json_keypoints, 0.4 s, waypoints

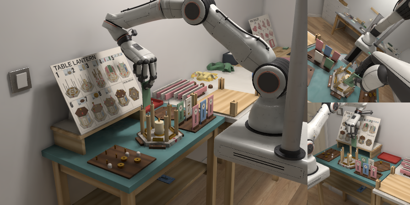R 609 11 241, -4 0 -100, -100 -2 4, 0, tips 22 55 177, 34 75 178, 9 76 178, -14 58 84, -30 57 77. Base. Camera -338 1160 720, 58 -73 -35, -79 -61 -3
{"arm": {"points": [614.2, 10.4, 361.2, 619.0, 10.8, 240.9, 599.0, 10.4, 241.7], "thumb": [21.6, 54.8, 176.5], "index": [34.0, 75.5, 178.1], "middle": [8.8, 75.8, 178.1], "ring": [-13.9, 58.2, 83.5], "little": [-29.6, 57.0, 77.3]}, "base": [0.0, 0.0, 0.000]}

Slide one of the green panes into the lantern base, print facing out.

{"arm": {"points": [612.6, 10.7, 354.5, 618.6, 10.8, 234.2, 598.6, 10.7, 234.9], "thumb": [22.5, 64.4, 173.7], "index": [32.7, 70.8, 176.6], "middle": [9.0, 71.3, 176.0], "ring": [-13.9, 58.3, 83.5], "little": [-28.6, 57.0, 77.9]}}
